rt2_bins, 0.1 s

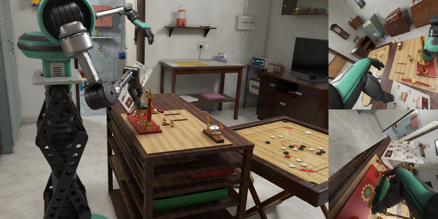R 360 115 132, 36 -2 -93, 3 100 -1, 69, tips 15 -10 124, 15 103 124, 6 45 62, -11 43 56, -22 42 51. L 473 396 428, 4 -6 -100, -65 76 -8, 85, tips 15 3 124, 24 -96 126, 6 -97 125, -10 -40 66, -21 -39 59. Base. Camera -61 -1365 563, 35 89 -29, 94 -35 3

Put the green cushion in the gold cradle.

0 128 128 128 128 128 128 72 128 127 128 128 130 128 128 128 128 128 128 128 128 128 128 128 128 128 128 128 128 29 128 128 128 128 128 128 128 128 128 128 128 128 128 128 128 128 128 128
